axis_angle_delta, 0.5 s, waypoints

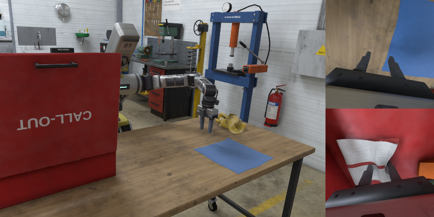R 348 -486 31, 0 0 -100, 100 1 0, 40. L 521 302 81, 1 0 -100, 100 1 1, 51. Base. Camera 1470 -650 573, -78 55 -28, 56 83 5

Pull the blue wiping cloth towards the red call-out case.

right position: 2.1 0.1 0.2; rotation: -0.16 -0.73 0.67 0.1; gripper: 7.2
left position: 0.0 0.0 0.0
base: 0.0 0.0 0.0
